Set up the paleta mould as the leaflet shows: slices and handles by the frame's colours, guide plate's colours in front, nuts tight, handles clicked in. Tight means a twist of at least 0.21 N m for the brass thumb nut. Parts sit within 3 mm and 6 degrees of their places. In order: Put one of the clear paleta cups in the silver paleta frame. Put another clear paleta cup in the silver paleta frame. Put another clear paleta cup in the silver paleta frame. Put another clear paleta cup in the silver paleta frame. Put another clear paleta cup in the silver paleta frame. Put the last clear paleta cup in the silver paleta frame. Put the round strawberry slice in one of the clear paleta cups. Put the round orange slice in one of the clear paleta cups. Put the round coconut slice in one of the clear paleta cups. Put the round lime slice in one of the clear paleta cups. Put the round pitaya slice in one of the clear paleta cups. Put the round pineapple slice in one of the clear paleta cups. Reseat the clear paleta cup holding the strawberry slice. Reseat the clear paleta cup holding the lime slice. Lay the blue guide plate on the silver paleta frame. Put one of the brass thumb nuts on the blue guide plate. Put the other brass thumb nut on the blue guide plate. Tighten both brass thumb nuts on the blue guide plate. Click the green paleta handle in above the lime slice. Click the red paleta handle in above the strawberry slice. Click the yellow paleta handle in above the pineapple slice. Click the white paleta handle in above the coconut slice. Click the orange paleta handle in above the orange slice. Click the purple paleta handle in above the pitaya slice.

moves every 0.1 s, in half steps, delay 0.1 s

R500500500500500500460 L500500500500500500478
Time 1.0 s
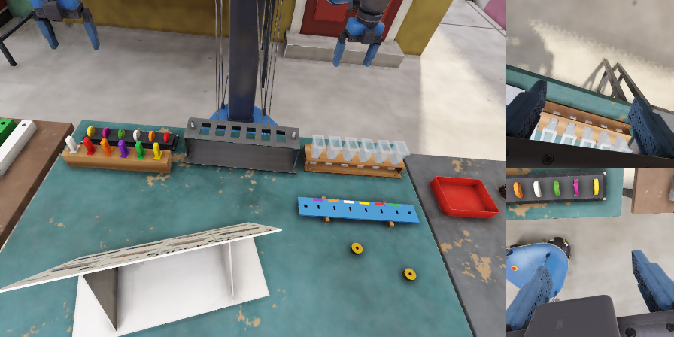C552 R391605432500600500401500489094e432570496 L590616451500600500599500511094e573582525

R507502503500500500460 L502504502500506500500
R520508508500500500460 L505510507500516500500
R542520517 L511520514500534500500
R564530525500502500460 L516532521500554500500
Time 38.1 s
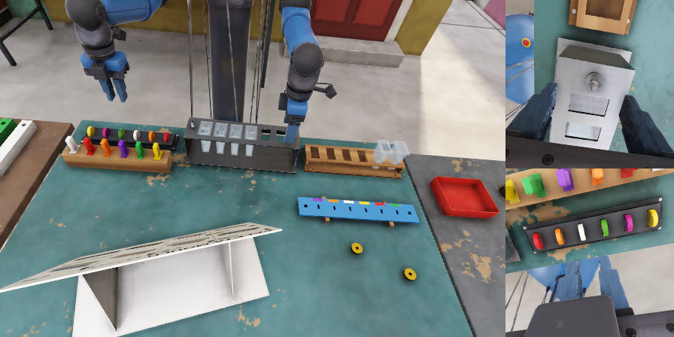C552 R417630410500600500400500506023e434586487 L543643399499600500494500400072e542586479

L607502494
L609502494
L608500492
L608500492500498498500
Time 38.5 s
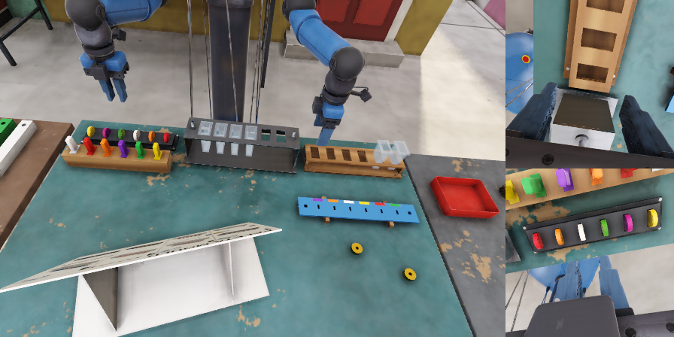C552 R417630410500600500400500506023e434586487 L570643398500600500494500400072e546586474

L608500492
L608500492
L608500492
L606500492
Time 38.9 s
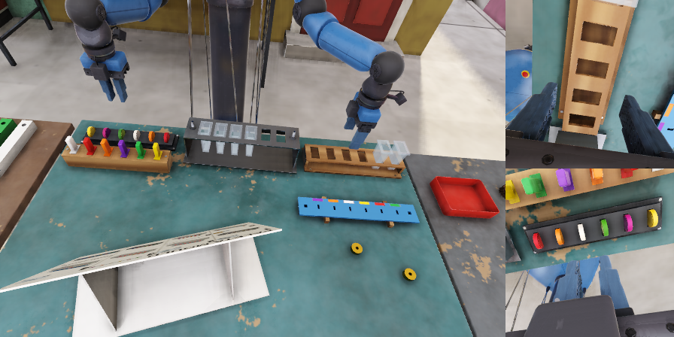C552 R417630410500600500400500506023e434586487 L594644396500600500495500400072e554583466

L602500493
L597500494
L572500495500498500500
L544500496
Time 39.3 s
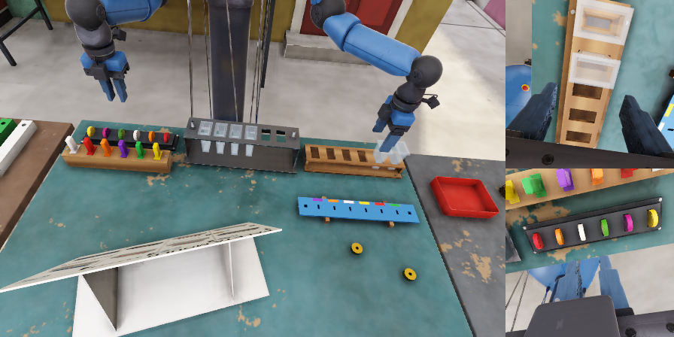C552 R417630410500600500400500506023e434586487 L612644395500600500495500400072e562580459

L520498498500500498500
hold
hold
hold
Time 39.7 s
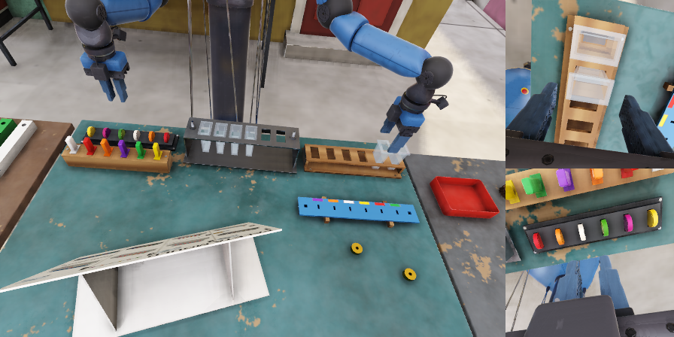C552 R417630410500600500400500506023e434586487 L616644395500600500496500400072e566578457

L500514500
L500526500
L500530500
L500528500
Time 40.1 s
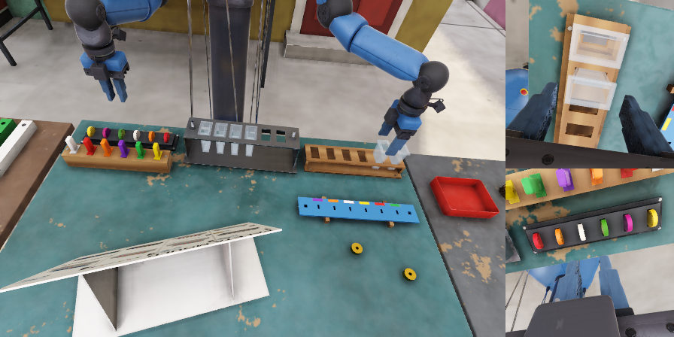C552 R417630410500600500400500506023e434586487 L616648395500600500496500400072e566578457

L500516500
hold
hold
L500498500500500500479
hold
